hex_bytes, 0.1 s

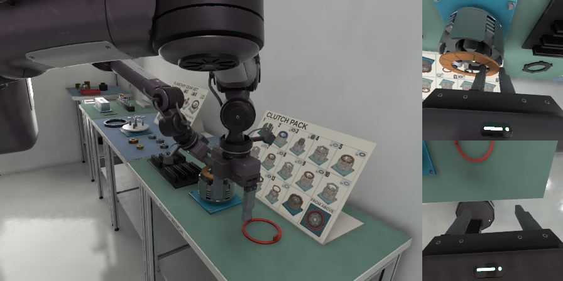R 57 332 527, 0 100 0, 58 0 -82, 88. L 12 383 846, 55 76 36, -54 0 84, 25. Base. Camera 495, 1 33 94, 100 -3 0

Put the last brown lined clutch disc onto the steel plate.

80080080080080080032A8257FE82B800800800FF3800800800
